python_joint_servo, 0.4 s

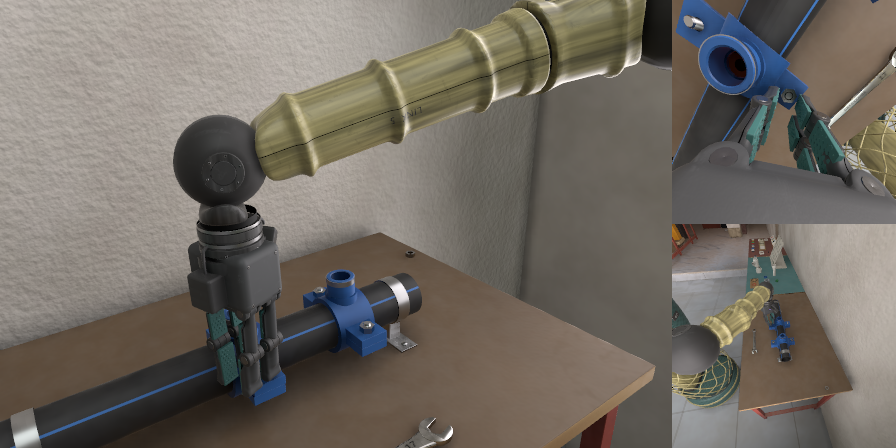R joints 103 24 72 101 100 76 140, 714 35 100, -1 0 -100, -92 -40 1, 24. Torso joints 600. Camera 250 182 453, 80 -46 -37, -51 -86 -4
arm.servo_j([1.799, 0.419, 1.252, 1.759, 1.744, 1.319, 2.444])
arm.gripper.move(0.024)
torso.move(0.600)

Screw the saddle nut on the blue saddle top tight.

arm.servo_j([1.775, 0.453, 1.285, 1.796, 1.718, 1.346, 1.617])
